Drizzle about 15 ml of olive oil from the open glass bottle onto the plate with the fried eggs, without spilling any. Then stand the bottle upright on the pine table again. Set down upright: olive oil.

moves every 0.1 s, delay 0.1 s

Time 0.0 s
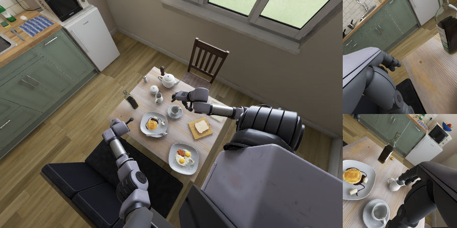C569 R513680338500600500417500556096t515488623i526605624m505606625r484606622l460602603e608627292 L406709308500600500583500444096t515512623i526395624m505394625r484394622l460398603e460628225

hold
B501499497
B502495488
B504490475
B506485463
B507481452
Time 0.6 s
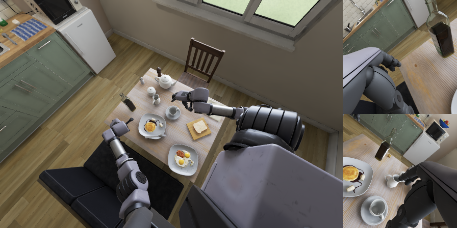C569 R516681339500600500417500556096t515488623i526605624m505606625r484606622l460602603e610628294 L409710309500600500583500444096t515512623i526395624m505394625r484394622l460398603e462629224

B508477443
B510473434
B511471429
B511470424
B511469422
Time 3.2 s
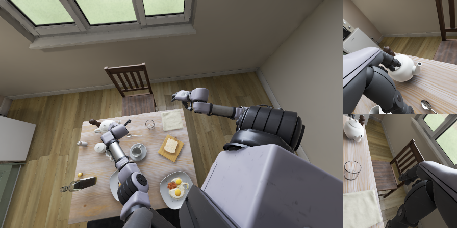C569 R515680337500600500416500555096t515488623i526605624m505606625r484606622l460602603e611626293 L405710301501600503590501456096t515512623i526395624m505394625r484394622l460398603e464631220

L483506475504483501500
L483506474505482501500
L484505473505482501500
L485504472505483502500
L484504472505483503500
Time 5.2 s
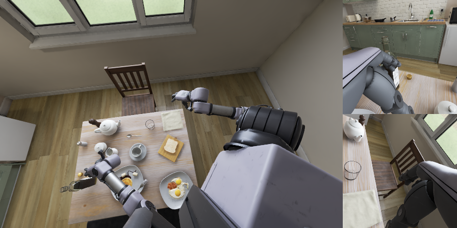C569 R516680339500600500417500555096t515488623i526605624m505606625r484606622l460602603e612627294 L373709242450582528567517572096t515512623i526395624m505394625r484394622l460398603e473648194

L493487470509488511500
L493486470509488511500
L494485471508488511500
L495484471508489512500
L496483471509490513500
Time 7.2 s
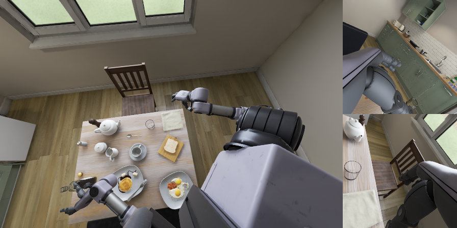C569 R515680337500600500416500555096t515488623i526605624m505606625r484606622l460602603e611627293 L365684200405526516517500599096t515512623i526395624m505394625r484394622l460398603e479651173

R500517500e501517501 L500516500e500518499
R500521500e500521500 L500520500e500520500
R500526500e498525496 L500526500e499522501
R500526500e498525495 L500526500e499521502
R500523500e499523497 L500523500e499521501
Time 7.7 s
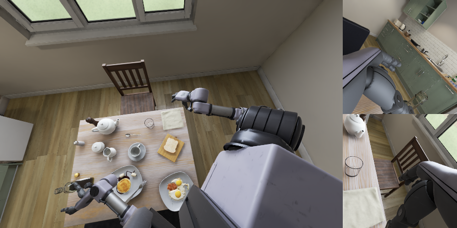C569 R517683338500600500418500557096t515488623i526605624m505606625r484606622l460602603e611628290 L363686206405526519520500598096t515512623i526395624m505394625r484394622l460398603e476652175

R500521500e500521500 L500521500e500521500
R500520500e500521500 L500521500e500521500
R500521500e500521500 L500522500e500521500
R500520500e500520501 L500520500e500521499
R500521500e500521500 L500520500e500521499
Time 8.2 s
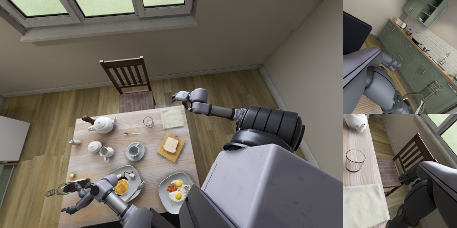C568 R516682339500600500416500554096t515488623i526605624m505606625r484606622l460602603e611627293 L367686200405526516516500599096t515512623i526395624m505394625r484394622l460398603e481651175

R500521500e500521500 L500520500e500521500
R500521500e500521500 L500521499e500521500
R500520500e500520500 L500520500e500521500
R500520500e500520500 L500521500e500521500
R500520500e500520500 L500520500e500520500
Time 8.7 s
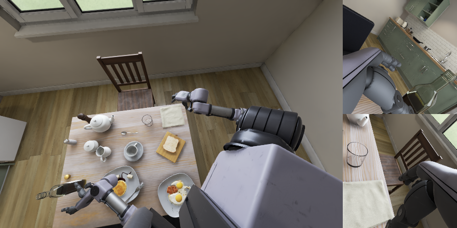C569 R517683337500600500417500556096t515488623i526605624m505606625r484606622l460602603e611628290 L365687201405526517518500598096t515512623i526395624m505394625r484394622l460398603e479652174

R500520500e500520500 L500520500e500520500
R500520500e500521500 L500520500e500521500
R500520500e500520501 L500520500e500521500
R500518500e501518503 L500518500e500521499
R500514500e503515507 L500514500e501521498
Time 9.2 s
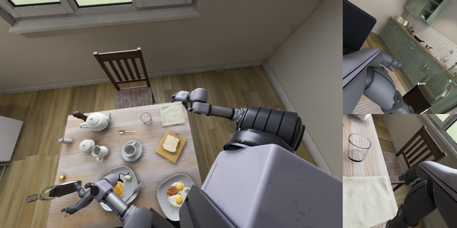C569 R516681337500600500417500555096t515488623i526605624m505606625r484606622l460602603e611626291 L364684201405526517517500598096t515512623i526395624m505394625r484394622l460398603e479649174

R500507500e503508505 L500508500e501513498
R500502500
hold
hold
hold
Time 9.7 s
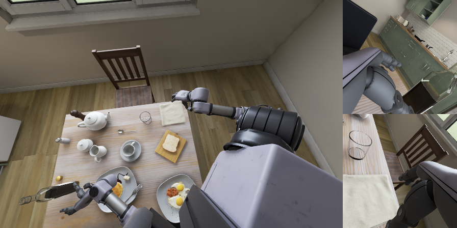C569 R512679338500600500417500557096t515488623i526605624m505606625r484606622l460602603e607625292 L359682203405526518519500598096t515512623i526395624m505394625r484394622l460398603e473650174

R500501500
R500505500e500505500 L500505500e500505500
R500512500e500512501 L500512500e500512500
R500518500e501517501 L500518500e500518500
R500518500e500518501 L500517500e500519500
R500512500e500512501 L500511500e500513499
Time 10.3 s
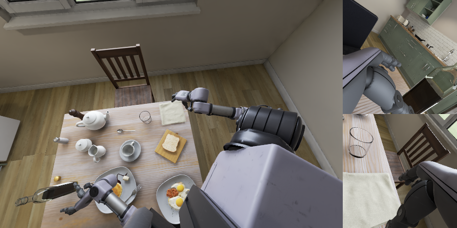C569 R518685338500600500417500556096t515488623i526605624m505606625r484606622l460602603e613633293 L366689202405526517518500598096t515512623i526395624m505394625r484394622l460398603e481658174

L500505500
hold
hold
hold
hold
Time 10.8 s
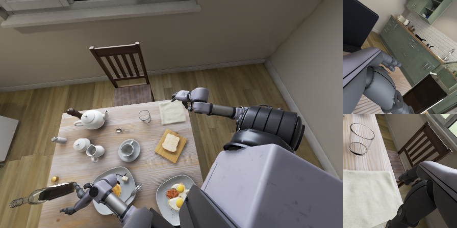C568 R516679341500600500417500555096t515488623i526605624m505606625r484606622l460602603e612626297 L366682204405526517517500599096t515512623i526395624m505394625r484394622l460398603e480651177

L498500502500498500500t500497501i500503501m500503500r500503500l500502501
L495501504500496500500t500494501i499506501m500507500r501507500l501505502
L491501508500493500500t500491501i499509501m500510500r501509500l501507503
L487502510500490500500i500505500m500505500r500505500l501506503
L480502513500488499500t500495500i500504500m500505500r500505500l501504502
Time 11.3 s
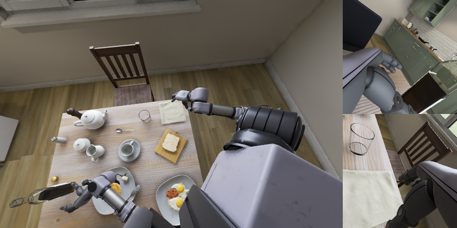C569 R516681338500600500416500555096t515488623i526605624m505606625r484606622l460602603e612628294 L363685202404526509509500600087t515504624i525403626m505402625r485402622l462404606e477652178

L475502513500487499500t500499500i500499500m500501500r500504500
L471502508500491500500t500491501i500504501m500503500
L471503502t500498500i500501500r500501500
L474504497t500498500i500499500m500501500r500501500
L479504498t500492500i500503500m500503500
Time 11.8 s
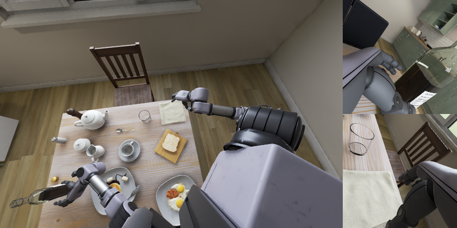C568 R516679341500600500417500555096t515488623i526605624m505606625r484606622l460602603e612626296 L350684209403525495495500600077t515497625i525406626m505405625r485406622l462407607e457640197

L485502500t500501500i500500499m500501500
L491501500t500501500i500499500
L496501499t500506499i500500499l500501501
hold
Lt500502500i500502500l500501500
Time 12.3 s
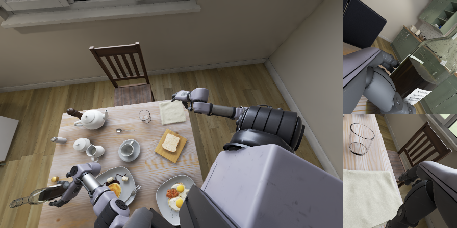C568 R516679341500600500417500555096t515488623i526605624m505606625r484606622l460602603e612626297 L343685209403526495495500600077t515498625i525405626m505407625r485406622l462407607e447633201

hold
Lt500497500i500503500m500502500r500502500l500502501
Lt500495500i500505500m500505500r500505500l501504501
Ll501504500
Lt500495500i499505500m500505500r500505500l501504500
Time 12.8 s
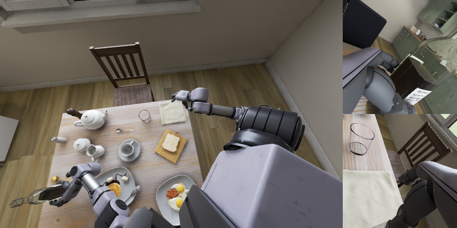C568 R516679341500600500417500555096t515488623i526605624m505606625r484606622l460602603e612626297 L343685209404526495495500600071t515496624i524410625m505410625r485410622l464414610e447633201

Lt500495500i500505500m500505500r500505500l501503500
Lt500495500i500505500m500505500r500505500l501504500
Lt500496500i500505500m500505500r500505500l501504500
Lt500501500i500505500m500505500r500505500l501504500
L500500500i500505500m500505500r500505500l501504500
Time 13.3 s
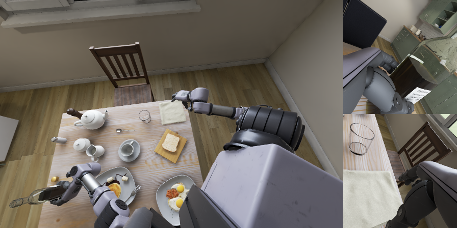C568 R516679341500600500417500555096t515488623i526605624m505606625r484606622l460602603e612626297 L343685209404526495495500600060t515492624i524417625m505417625r486416622l465420610e447633201

Lt500494500i500502500m500501500r500505500l500502500
Lt501479498i500507499m500502499
Lt502466495i499513499m500505499
Lt502464493i499516498m500508498r500504499
Lt503464492i499518497m500510498
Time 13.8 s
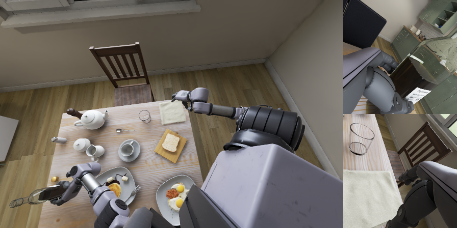C568 R516679341500600500417500555096t515488623i526605624m505606625r484606622l460602603e612626297 L343685209404526495495500600056t515490624i524419625m505418625r486419622l466423610e447633201

Li499519497m500511498l500502500
hold
hold
hold
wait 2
L499501499
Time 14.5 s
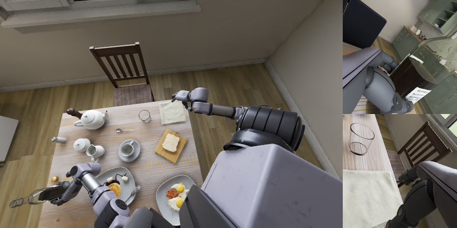C568 R516679341500600500417500555096t515488623i526605624m505606625r484606622l460602603e612626297 L343685209404526495495500600055t515489624i524419625m505418625r486419622l466424610e447633201

hold
hold
hold
L500496499
L500490499
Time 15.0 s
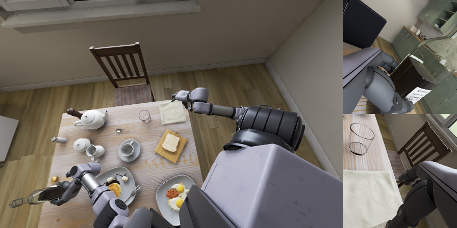C568 R516679341500600500417500555096t515488623i526605624m505606625r484606622l460602603e612626297 L343685209403526495495500600055t515489624i524419625m505418625r486419621l466424610e447632201

L501479500
L502469501500501500500
L508464500500504499500t507465493
L518463499500506497500
L525469498500508495500
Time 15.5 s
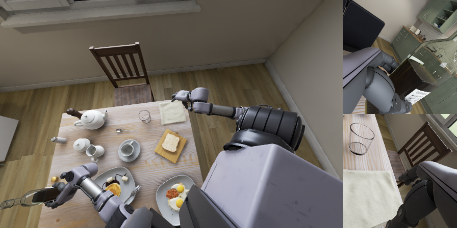C569 R516681338500600500416500555096t515488623i526605624m505606625r484606622l460602603e612628294 L345677205404528497497500600055t512489624i524419625m505418625r486418621l466424610e456642190

L525479499500508494500
L519487500500507495500
L512492500500505497500t507465492
L505495500
hold
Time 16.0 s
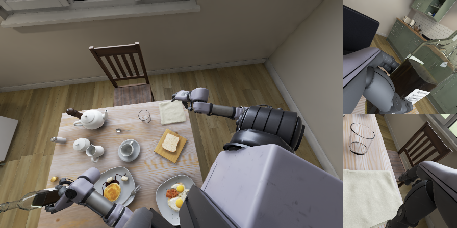C569 R516681338500600500416500555096t515488623i526605624m505606625r484606622l460602603e612628294 L357669205408539508509500600056t513489624i524419625m505418625r486418621l466424610e470650178

hold
hold
hold
B496500499
B488499497
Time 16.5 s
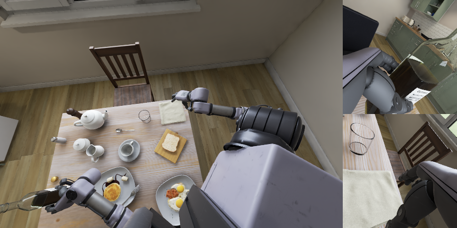C569 R516681338500600500416500555096t515488623i526605624m505606625r484606622l460602603e612628294 L358668204408538509510500600056t514489624i524419625m505418625r486418621l466424610e470650177

B479499495
B471498493
Lt507465492r500505500 B464498492
B457498490
B449497488
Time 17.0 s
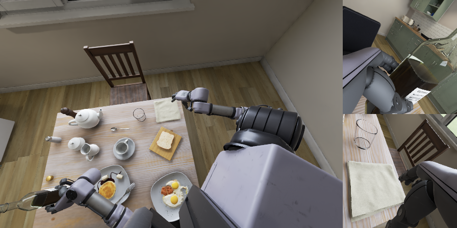C568 R517682341500600500417500556096t515488623i526605624m505606625r484606622l460602603e612628296 L357669209408538510511500599056t515489624i524419625m505418625r486418621l466424610e469650181

B444497486
B439496485
B435496484
B431496483
B429497483
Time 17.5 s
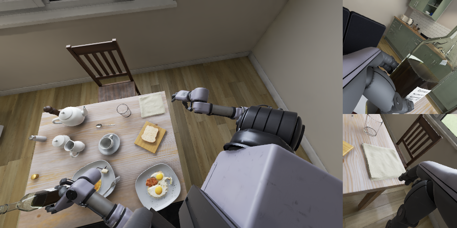C568 R518680339500600500418500557096t515488623i526605624m505606625r484606622l460602603e613627292 L357667209408538511512500599056t516489624i524419625m505419625r486419622l466424610e469649179

L500499499 B429497483
B428496483
B430496483
B430496483
B434497484
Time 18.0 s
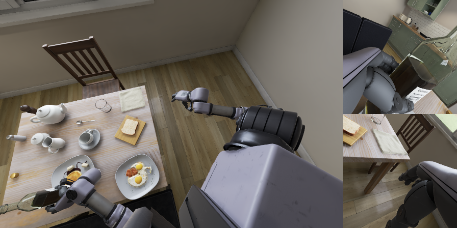C568 R521676339500600500418500557096t515488623i526605624m505606625r484606622l460602603e616622292 L360663209408538511512500599056t516489624i524419625m505419625r486419622l466424610e471644179

B436497484
B443497486
Lt504465492 B448497487
B454497489
B460497490
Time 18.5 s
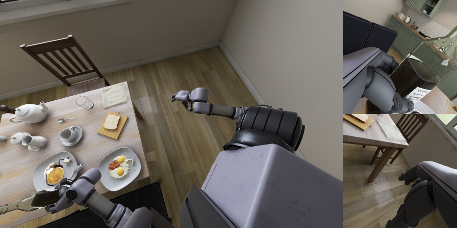C569 R522681333500600500418500557096t515488623i526605624m505606625r484606622l460602603e616628287 L361669203408538511512500599056t516489624i524419625m505419625r486419622l466424610e472650174

B469498492
B477499494
B484499497
hold
hold
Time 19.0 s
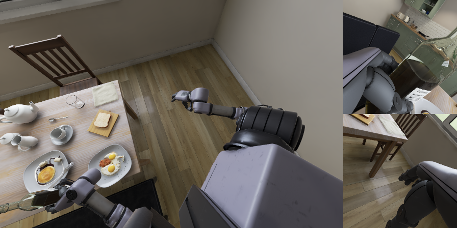C568 R515674343500600500416500555096t515488623i526605624m505606625r484606622l460602603e611621299 L357662209408538509509500600055t515489624i524419625m505419625r486419622l466424610e470643182

hold
hold
hold
hold
hold
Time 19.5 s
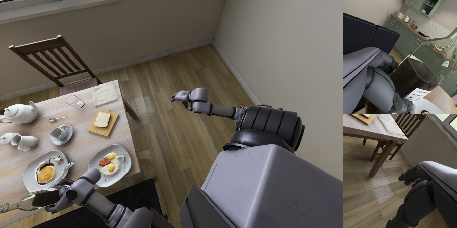C568 R515674343500600500416500555096t515488623i526605624m505606625r484606622l460602603e611621299 L357662209408538509509500600055t515489624i524419625m505419625r486419622l466424610e469643182

L503497500500501499500
L509497499500503498500
L518497499499506495500t507465492r500505499
L525496499499508493500
L531496499498510491500
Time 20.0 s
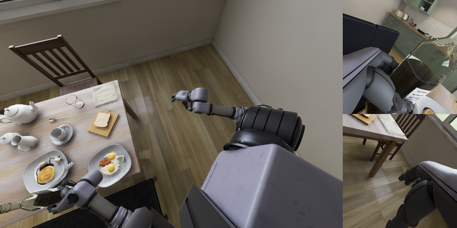C568 R515674343500600500416500555096t515488623i526605624m505606625r484606622l460602603e611621299 L361662209410542512514500599055t515489624i524419625m505419625r486419622l466424610e473644179

L536497498498511490500
L538499498497512490500
L538501498497512490500
L537503499496512490500
L536504499496512490500t504465492
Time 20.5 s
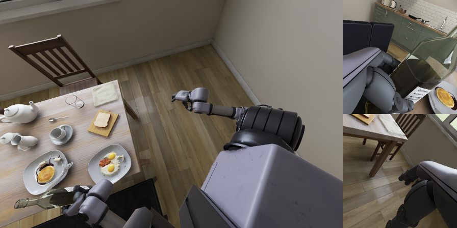C568 R515674343500600500416500555096t515488623i526605624m505606625r484606622l460602603e611621299 L381662209423558527533500594056t517489624i524419626m505419625r486419621l466424610e486646165

L537505499495512489500
L536506499494512489500
L535507500494512489500
L534508500494511489500
L533508499493511489500
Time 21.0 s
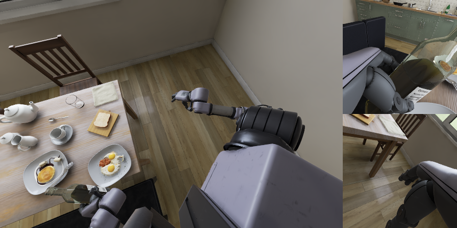C568 R515674343500600500416500555096t515488623i526605624m505606625r484606622l460602603e611621299 L399666209441573534551501586056t516489624i524419626m505419625r486419621l466424610e497644155

L531508500492510490500
L529508500491510490500
L528507501491509489500
L525506501491508489500t503465492
L522506501490507489500
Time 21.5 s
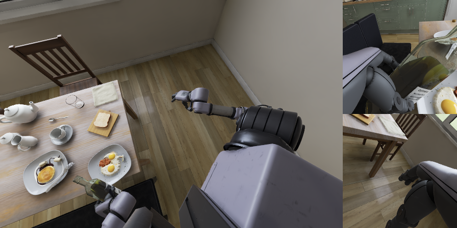C568 R515674343500600500416500555096t515488623i526605624m505606625r484606622l460602603e611621299 L418673209466589531568501574056t516489624i524419626m505419625r486419621l466424610e508643153

L517505501489506489500
L513503502489505490500
L508502502490503491500
L506502501490502491500
L503502500491501492500
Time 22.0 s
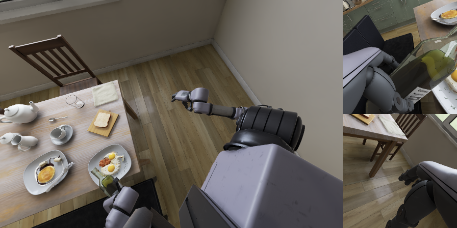C568 R515674343500600500416500555096t515488623i526605624m505606625r484606622l460602603e611621299 L428677210487598515575500566055t516489624i524419626m505419625r486419621l466424610e513644163

L501502499492501493500
L500502499494500495500
L500502499495500496500t502465492i499519497
L500501500496500497500
L500500500498500498500
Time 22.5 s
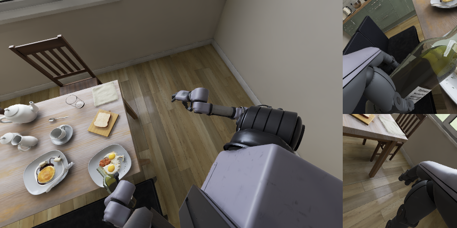C568 R515674343500600500416500555096t515488623i526605624m505606625r484606622l460602603e611621299 L430679209498600502576500566056t516489624i524419626m505419625r486419621l466424610e512645170

L499499499499500499500
L499498499
hold
hold
hold
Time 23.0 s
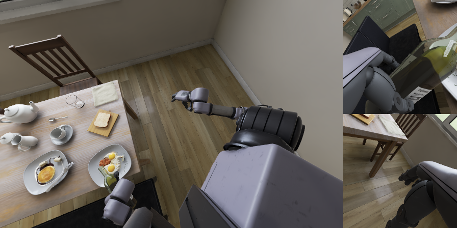C568 R515674343500600500416500555096t515488623i526605624m505606625r484606622l460602603e611621299 L430680209501600500576500565055t516489624i524419626m505419625r486419621l466424610e511646172

hold
L499496500
Lt501465492i499519497
hold
hold
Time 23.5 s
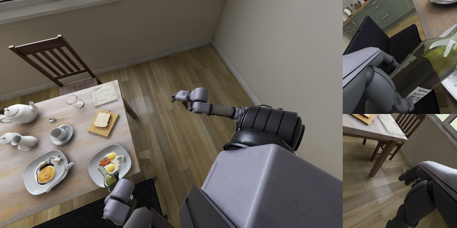C568 R515674343500600500416500555096t515488623i526605624m505606625r484606622l460602603e611621299 L430680209501600500576500565055t516489624i524419626m505419625r486419621l466424610e511646172

hold
L499498501
L499498500499500499500
L499499500498500499500
L499500500498500498500
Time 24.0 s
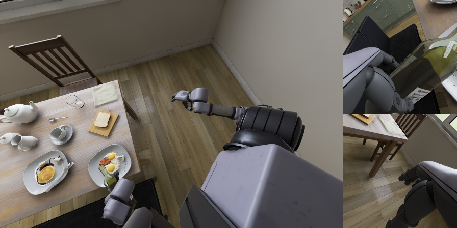C568 R515674343500600500416500555096t515488623i526605624m505606625r484606622l460602603e611621299 L430680209501600499576500565055t515489624i524419626m505419625r486419621l466424610e511646172

L500500500498500498500
L500500500497500498500
L500500500497500498500
L499500500498500498500
L499499500498500498500
